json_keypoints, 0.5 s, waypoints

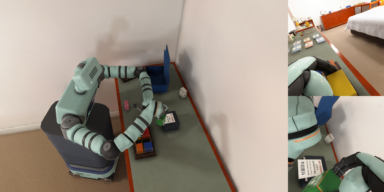R 611 -57 1016, 0 -1 -100, 52 85 0, 37, tips 13 13 105, 20 63 105, 5 63 106. L 463 -97 873, -46 -17 -87, -33 95 -1, 52, tips 12 -6 105, 20 -71 106, 6 -71 105. Base. Camera 609 -734 1956, -10 65 -75, 99 15 0
{"right": {"points": [610.3, -56.1, 1135.9, 595.8, -81.2, 1016.0, 625.8, -32.5, 1015.8], "thumb": [12.5, 13.0, 104.6], "index": [19.8, 62.9, 105.3], "middle": [5.5, 62.7, 105.5]}, "left": {"points": [518.5, -76.8, 977.4, 451.3, -63.0, 872.6, 474.7, -130.9, 873.2], "thumb": [11.9, -6.4, 104.5], "index": [20.2, -70.8, 105.7], "middle": [5.8, -70.8, 105.4]}, "base": [0.0, 0.0, 0.000]}

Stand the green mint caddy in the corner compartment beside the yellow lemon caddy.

{"right": {"points": [610.3, -56.2, 1136.1, 599.7, -75.0, 1016.2, 621.9, -39.0, 1016.0], "thumb": [13.6, 33.2, 100.5], "index": [18.8, 52.2, 103.2], "middle": [5.2, 52.7, 102.5]}, "left": {"points": [517.7, -77.1, 969.0, 453.1, -70.4, 864.2, 471.5, -124.0, 864.7], "thumb": [14.9, -31.4, 100.5], "index": [19.2, -59.2, 104.8], "middle": [5.4, -56.9, 102.5]}, "base": [-0.1, -0.1, 0.000]}
